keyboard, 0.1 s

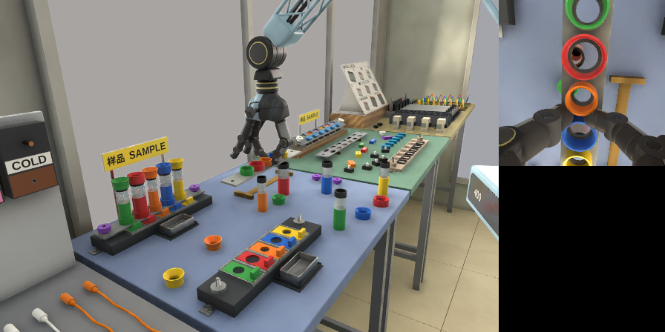R 44 281 958, 0 100 0, -81 0 58, 11, tips 0 -22 176, 30 102 174, 0 12 175, -30 99 175. Base. Camera 426, -1 31 95, 100 4 0

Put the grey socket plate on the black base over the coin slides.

> f1 s24 x11
